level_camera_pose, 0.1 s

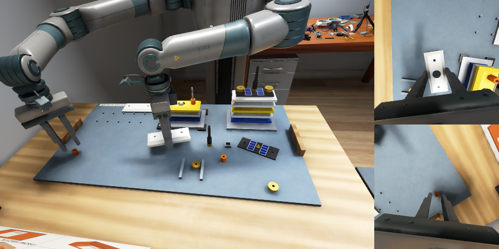R -426 424 445, 1 100 0, -79 1 -61, 31. L -100 426 459, 0 100 -1, -13 1 99, 57. Base. Camera 1344, -6 64 76, 100 9 0
R393606361501600500421501439031 L475607365500600499487501599057 B500500500

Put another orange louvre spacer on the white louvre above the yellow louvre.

R394606361 L478593372500600499493501600047
